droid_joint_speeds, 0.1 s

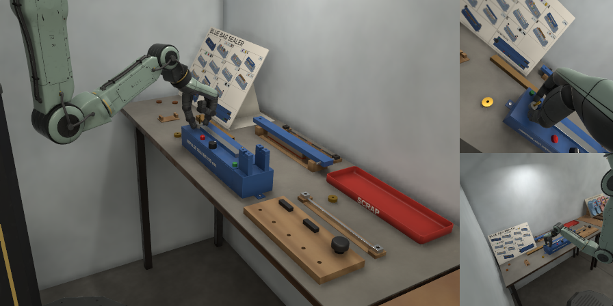R joints -11 -7 120 -7 -76 11, 517 81 83, 2 0 -100, 100 0 2, 12, tips 19 35 148, 20 78 150, 8 54 76, -14 52 67. Torso joints 686. Base. Camera -225 -1154 671, 51 74 -43, 83 -56 2

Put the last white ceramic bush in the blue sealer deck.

[0.00, 0.03, 0.08, 0.00, -0.11, -0.01, 0.87, 0.000, 0.000, 0.000, 0.000, 0.000, 0.000, 0.000, 0.000, 0.000, 0.000, 0.000, 0.000, 0.000, 0.000, 0.000, 0.00]
